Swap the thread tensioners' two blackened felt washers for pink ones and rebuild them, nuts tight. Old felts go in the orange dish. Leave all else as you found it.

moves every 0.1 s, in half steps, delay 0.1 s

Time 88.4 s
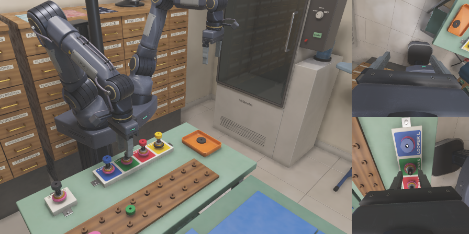C530 R457637431500600500433500575042e400540467 L538593536500600500445500416110e483538592

R511468446
R515484417
R519494399
R519498393
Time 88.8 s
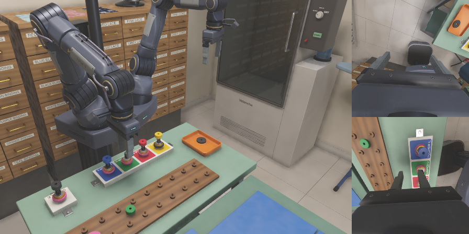C530 R460631417500600500433500575039e402542464 L538593536500600500445500416110e483538592

R519500394
R520504395
R520512397
R518532410
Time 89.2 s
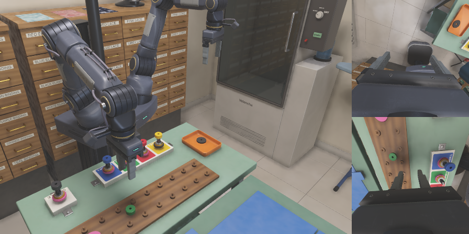C530 R465632393500600501433500575039e414550452 L538593536500600500445500416110e483538592

R514552430
R508560458
R503558479
R502532496
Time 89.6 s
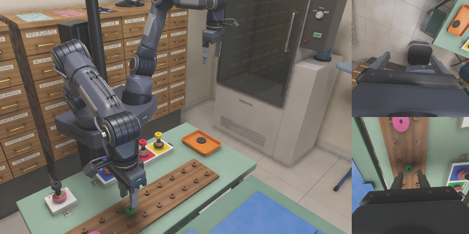C530 R467644380500600501433499575039e422562441 L538593536500600500445500416110e483538592

R499508502
R499498502
hold
R499502502
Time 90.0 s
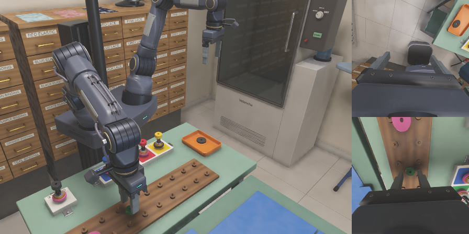C530 R467646380500600500433500575039e423563440 L538593536500600500445500416110e483538592

R499520502
R499538502
R499530502
hold
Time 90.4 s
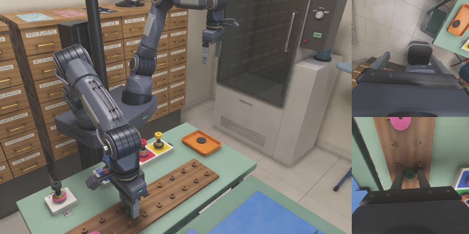C530 R467652380500600500433500575039e424565439 L538593536500600500445500416110e483538592

hold
R498498504500500500461
hold
hold
hold
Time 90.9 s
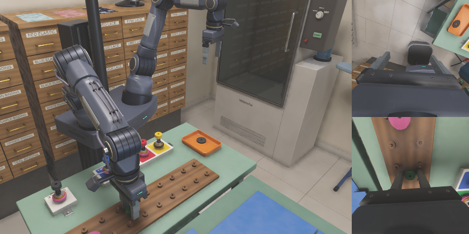C530 R467652380500600500434500575035e424565439 L538593536500600500445500416110e483538592

hold
hold
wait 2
R499478502
R501454503500494500500
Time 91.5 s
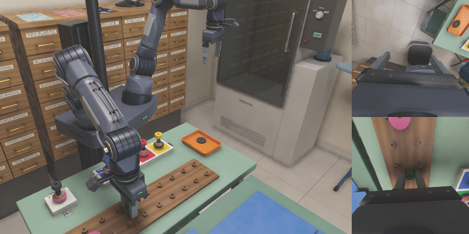C530 R467652380500600500434500575026e424565439 L538593536500600500445500416110e483538592

R500428511500466500500
R494416524500434500500
R486432551500420500500
R483456578500416500500
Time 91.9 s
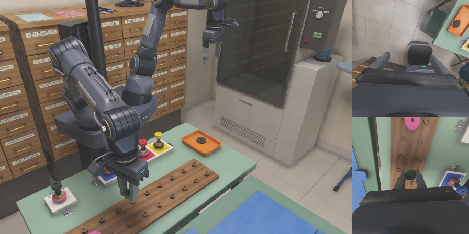C530 R467637383500600500413500549026e420560442 L538593536500600500445500416110e483538592

R482480595500418500500
R480492605500418500500
R479498607500422500500
R479500607500424500500
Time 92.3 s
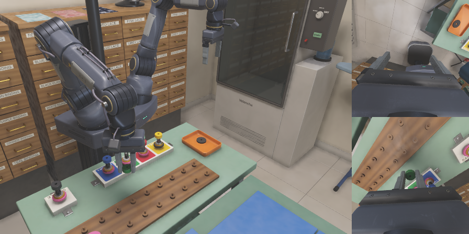C530 R463633404500600500401500489026e409549452 L538593536500600500445500416110e483538592

R477502606502422501500
R479504600502424501500
R483510582502432501500
R487516558500446500500
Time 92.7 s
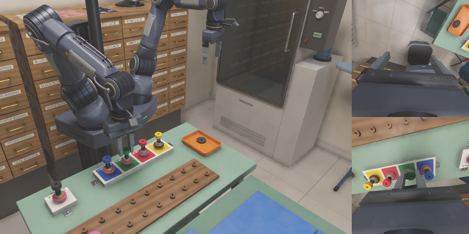C530 R458634426500600500423500437026e398543462 L538593536500600500445500416110e483538592

R493512530500470500500
hold
hold
hold
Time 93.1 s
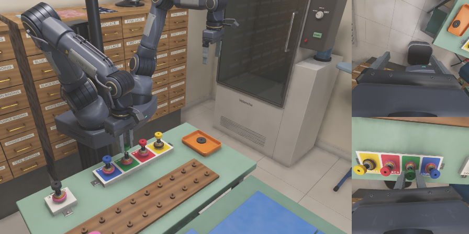C530 R457636431500600500436500423026e396542465 L538593536500600500445500416110e483538592

R497504501
R497510501
R500510500
R500508500
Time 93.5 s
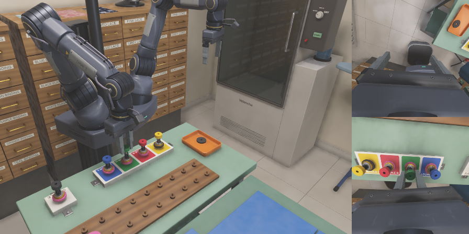C530 R457638431500600500436500423026e396542464 L538593536500600500445500416110e483538592

R499506502
R499504502
hold
hold
R499504502500544500500
